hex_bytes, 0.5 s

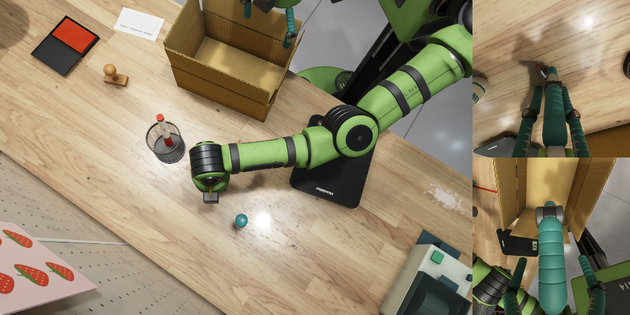R 86 617 439, 0 100 0, -32 0 95, 102. L -46 882 160, 0 100 0, -88 0 48, 33. Camera 897, 1 97 25, 100 -1 0

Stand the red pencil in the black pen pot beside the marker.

8008008008008008000017FF80080E800800800E94
